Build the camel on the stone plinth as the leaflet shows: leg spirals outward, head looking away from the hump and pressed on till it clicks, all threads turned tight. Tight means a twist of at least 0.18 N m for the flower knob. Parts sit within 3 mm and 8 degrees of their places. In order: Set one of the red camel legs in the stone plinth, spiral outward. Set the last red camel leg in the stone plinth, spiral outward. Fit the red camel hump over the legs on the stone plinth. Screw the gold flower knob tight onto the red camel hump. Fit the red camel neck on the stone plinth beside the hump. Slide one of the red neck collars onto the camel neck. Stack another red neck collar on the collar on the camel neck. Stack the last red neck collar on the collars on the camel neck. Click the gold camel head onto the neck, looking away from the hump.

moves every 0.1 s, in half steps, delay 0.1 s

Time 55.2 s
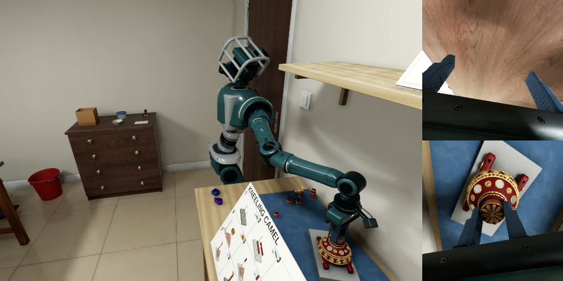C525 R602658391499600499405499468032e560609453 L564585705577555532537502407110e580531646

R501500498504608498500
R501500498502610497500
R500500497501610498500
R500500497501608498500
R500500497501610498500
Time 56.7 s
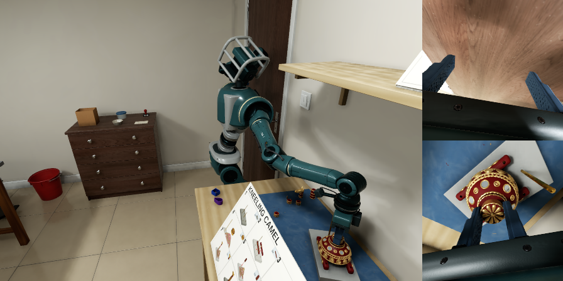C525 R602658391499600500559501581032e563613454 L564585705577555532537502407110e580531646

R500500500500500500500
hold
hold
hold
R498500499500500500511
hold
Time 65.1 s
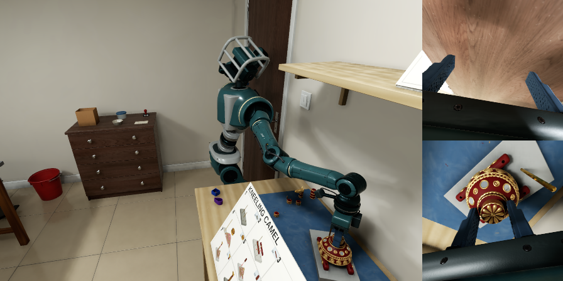C525 R602658390500600500557500582043e565615455 L564585705577555532537502407110e580531646

R498500503498406499500
R499500502497390500500
R500500500497384500500
R500500500499382502500
R500500500499382502500
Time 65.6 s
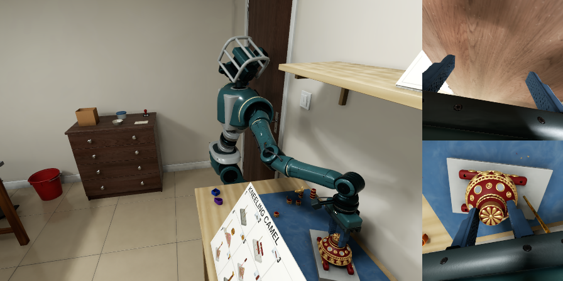C525 R601658391500600500467500595043e562613454 L564585705577555532537502407110e580531646

R501500498498382499500
R500500500498382499500
R500500500498382499500
R502500501498384499500
R500500500497384500500
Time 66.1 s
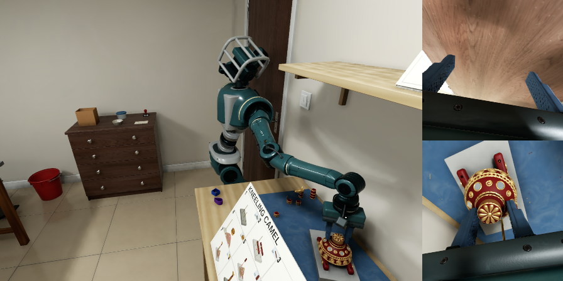C525 R601658391500600500401500513043e561610453 L564585705577555532537502407110e580531646

R500500500497382500500
R500500500498382499500
R500500500498382499500
R500500500498382499500
R502500501498382499500
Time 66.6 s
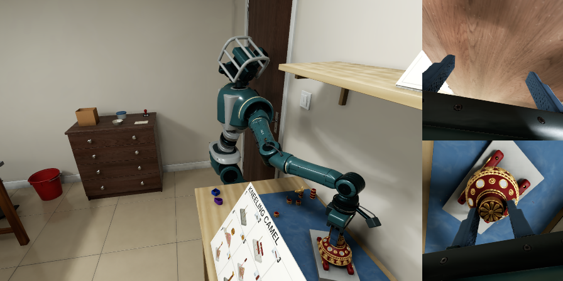C525 R601658391500600500443500418043e560608453 L564585705577555532537502407110e580531646

R500500500498384499500
R500500500497384500500
R500500500497382500500
R500500500498382499500e499502502
R501498498498384499500e506510502
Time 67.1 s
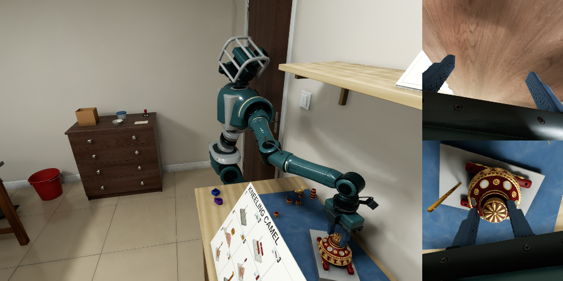C525 R601658391500600500548500412043e559607453 L564585705577555532537502407110e580531646

R500500500498384499500
R500500500497382500500
R500500500497382500500
R500500500500400500500
R500500500500424500460
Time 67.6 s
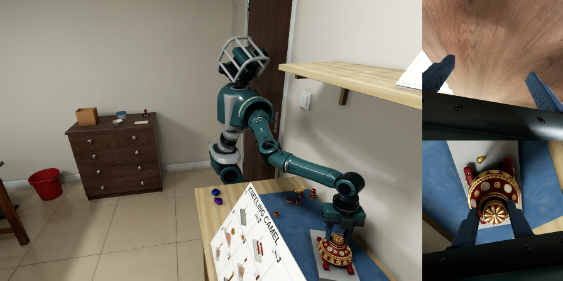C525 R601658391500600500600500501043e559607453 L564585705577555532537502407110e580531646

R500500500500454500460
R500500500500482500460
R497500500499498502466
hold
R497500500500514500500
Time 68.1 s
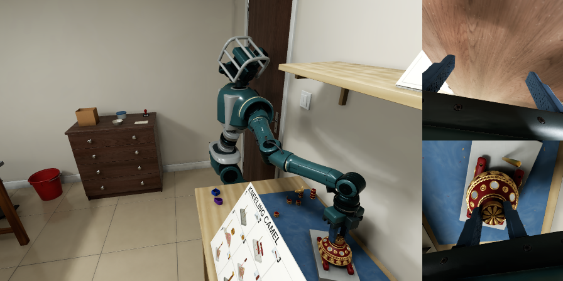C525 R602658391500600500596500529033e559606453 L564585705577555532537502407110e580531646

R497500500500536500500
R497500500502568501500
R496500499503598500500
R496500499503616500500
R494500501502620501500
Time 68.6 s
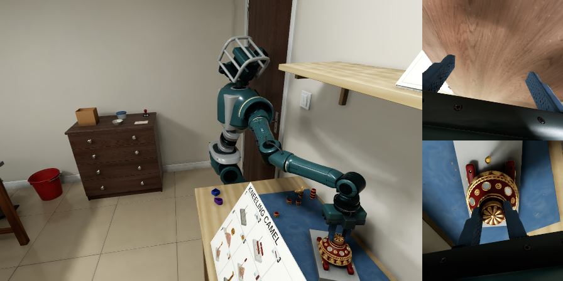C525 R602658391500600500596500473033e559607453 L565585705577555532537502407110e580531646

R493500499503622502500
R492500501504622501500
R492500501503622502500e505514504
R490502503503620502500
R490502503506620502500
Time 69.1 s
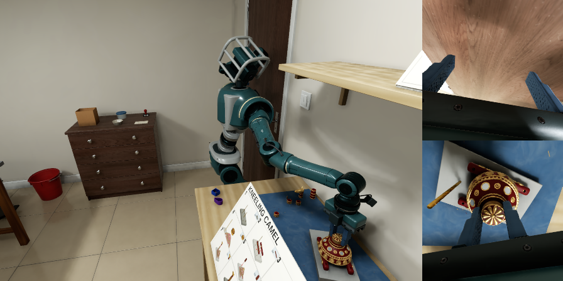C525 R603658390501600499518499402033e560610453 L565585705577555532537502407110e580531646

R489502504506622502500
R491502505506622502500
R491502505506622502500
R492502507507622501500
R492502507506622499500
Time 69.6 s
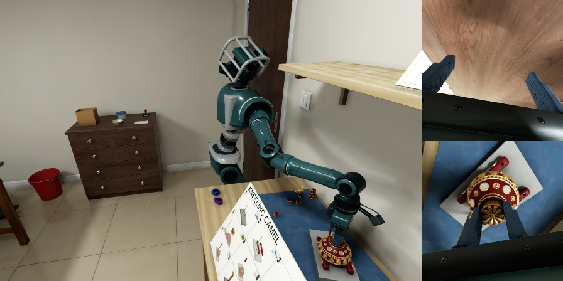C525 R602658390500600498420499440033e561611454 L565585705577555532537502407110e580531646

R494502508506620499500
R494502508506620499500
R495502506506620499500e509514505
R497502508506622499500
R497502508504622498500
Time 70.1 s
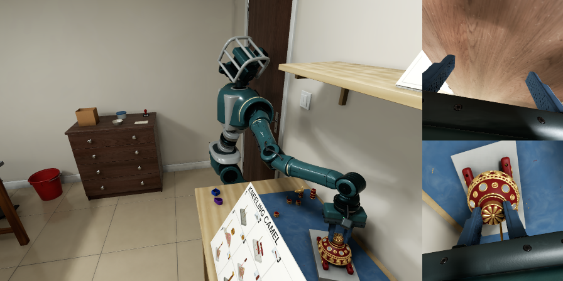C525 R602658390499600499410500544033e563613454 L564585705577555532537502407110e580531646

R498502506504622498500
R498502506504620498500
R499502504504620498500
R499502504506622499500
R499502502506620499500
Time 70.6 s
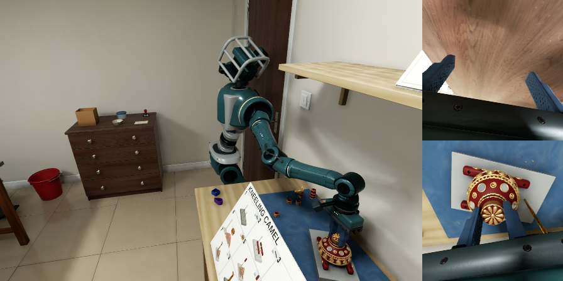C525 R602658391500600499501501600033e565616455 L564585705577555532537502407110e580531646

R499502502506600499500
R499502502503576500500
R498500499503546500500
R498500499
R498500499501504498500
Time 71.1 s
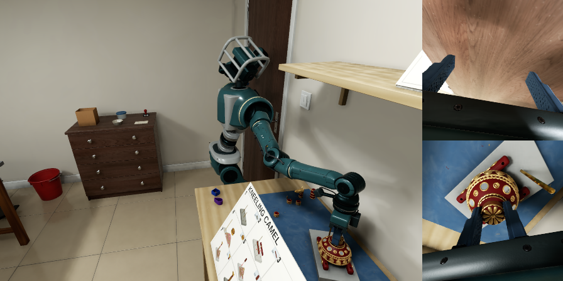C525 R602658391500600500566500576032e566617456 L564585705577555532537502407110e580531646

hold
R500500500500500500500
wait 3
R498500499
R498500499500500500511
hold
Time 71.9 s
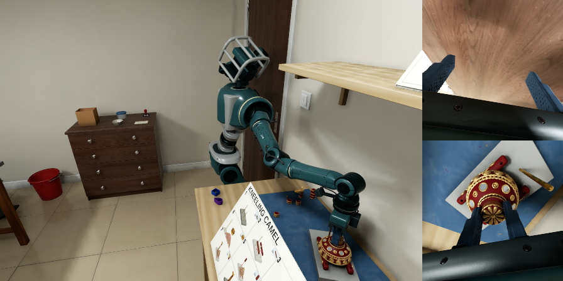C525 R602658391500600500566500575032e566617456 L564585705577555532537502407110e580531646

hold
hold
R501500498500488500500
R501500498500468500500
R501502498498440499500
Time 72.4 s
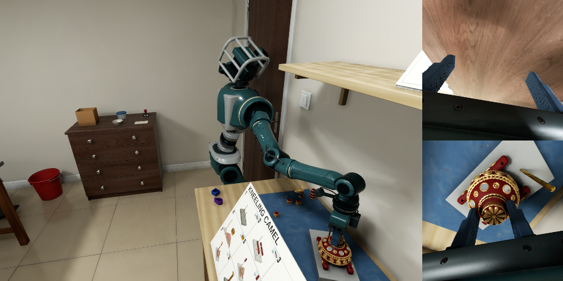C525 R602659391500600500561500579043e566616455 L564585705577555532537502407110e580531646

R501502498498410499500
R502500501500390500500e485482496
R502498501497384500500
R500500500497382500500
R500500500498382499500
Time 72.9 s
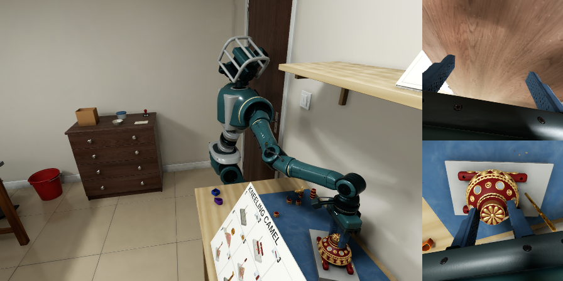C525 R602659391500600500475500597043e563613454 L564585705577555532537502407110e580531646

R500500500498382499500
R500500500497382500500
R500500500497384500500
R500500500498382499500
R500500500498382499500
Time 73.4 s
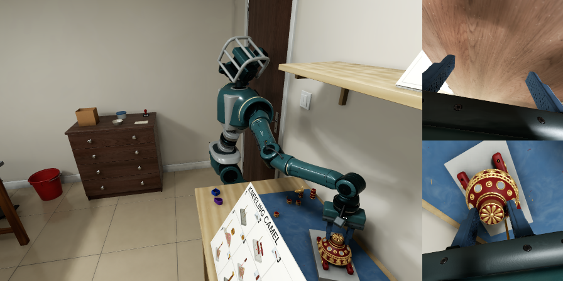C525 R602659391500600500402500521043e561611454 L564585705577555532537502407110e580531646

R500500500497382500500
R502500501497382500500
R502500501498382499500
R501500498498382499500e503498500
R501500498497384500500
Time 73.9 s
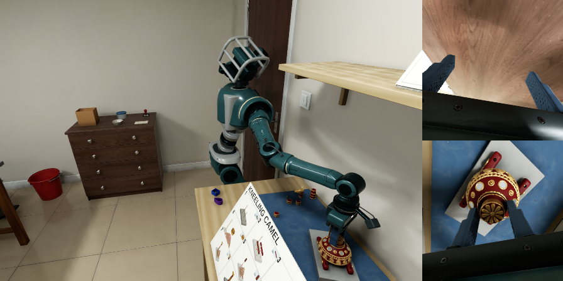C525 R602659391500600500437500422043e561609453 L564585705577555532537502407110e580531646

R500500500497384500500
R500500500498382499500
R500500500498382499500
R500500500497382500500
R500500500497382500500
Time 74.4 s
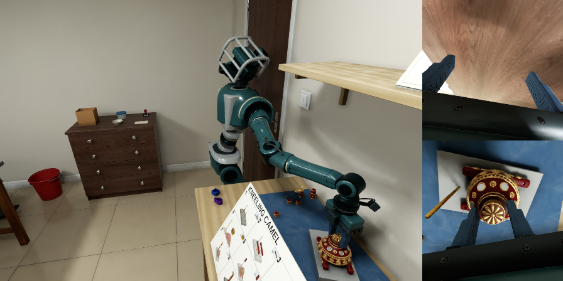C525 R602659391500600500541500409043e560608453 L564585705577555532537502407110e580531646

R500500500497382500500
R500500500500382500500
R499500502500384500500e504504501
R499500502498396499500
R500500500498420499500
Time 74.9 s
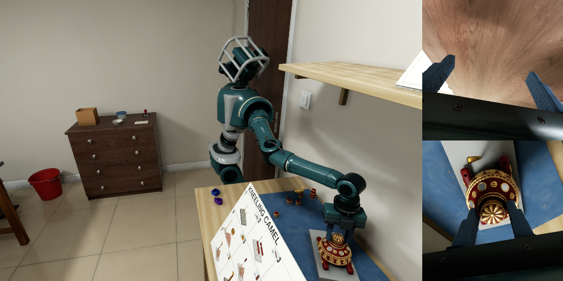C525 R602659391500600500600500494043e560607453 L564585705577555532537502407110e580531646

R500500500499448502460
R500500500499476502460
R500500500500494500460
R500500500500500500466
hold
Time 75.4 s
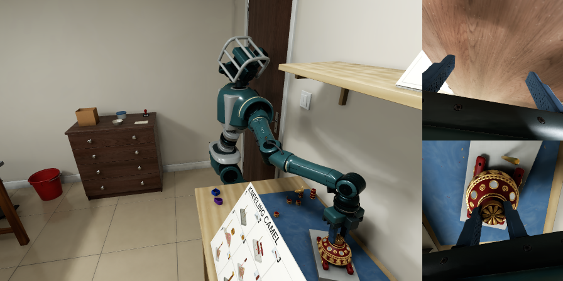C525 R602659391500600500596500527033e560607453 L564585705577555532537502407110e580531646

hold
R500500500500512500500
R500500500501532498500
R500500500501558498500
R498500499501586498500
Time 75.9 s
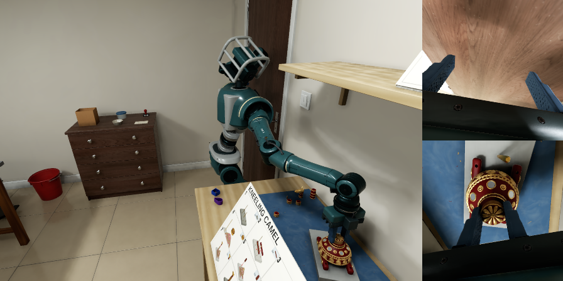C525 R602659391500600500600500503033e560607453 L564585705577555532537502407110e580531646

R498500499503604500500
R498500499503610500500
R498500499502612501500
R498500499502612501500
R497500500503612500500
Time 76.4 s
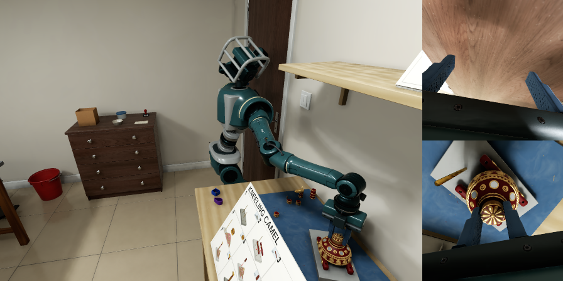C525 R602659391500600500556500417033e560608453 L564585705577555532537502407110e580531646

R497500500503612500500
R496500499504612501500
R496500502504612501500e509510502
R496500502504612501500
R496500502504612501500
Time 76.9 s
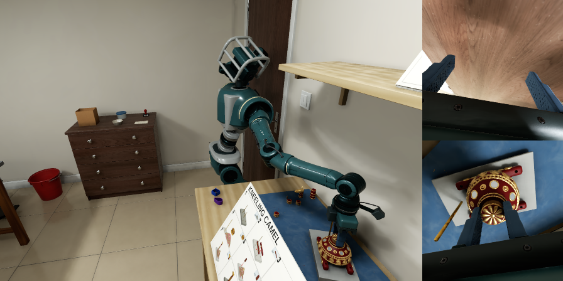C525 R602659390500600499456499410033e561611453 L565585705577555532537502407110e580531646

R496500502504610501500
R496500502506612499500
R496500502504612498500
R498500503504612498500
R498500503504602498500
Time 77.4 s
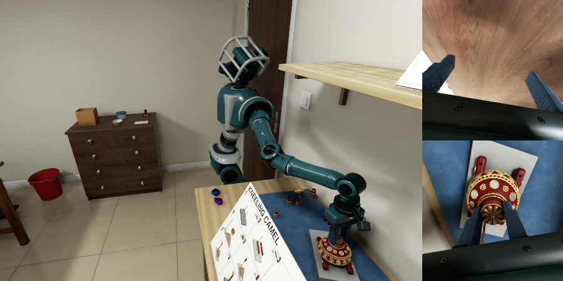C525 R602659390499600499400499493033e562612454 L564585705577555532537502407110e580531646

R498500503504578498500
R498500503503560500500e509510502
R498500503503554500500
R499500502503548500500
R499500502501534498500
